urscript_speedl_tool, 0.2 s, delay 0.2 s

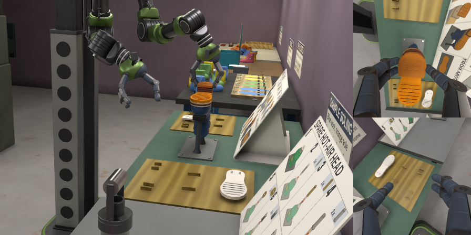R -92 305 1281, 35 71 -61, -91 10 -40, 80, tips 0 -49 146, 12 48 147, -12 48 147. L 125 302 1579, -2 100 3, 98 2 -20, 50, tips 0 34 145, 12 -33 146, -12 -34 147. Base. Camera 1305, 1 27 96, 100 -5 0

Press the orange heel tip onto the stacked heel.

speedl(in_tool([0.000, 0.000, 0.000, 0.00, 0.00, 0.00]), a=5) # right
rq_move(92) # right
set_thumb([0.000, 0.000, 0.000]) # right
set_index([0.000, 0.000, 0.000]) # right
set_middle([0.000, 0.000, 0.000]) # right
speedl(in_tool([0.000, 0.001, 0.022, 0.00, 0.00, 0.00]), a=5) # left
rq_move(184) # left
set_thumb([0.000, 0.000, 0.000]) # left
set_index([0.000, 0.000, 0.000]) # left
set_middle([0.000, 0.000, 0.000]) # left
set_base([0.000, 0.000, 0.00])
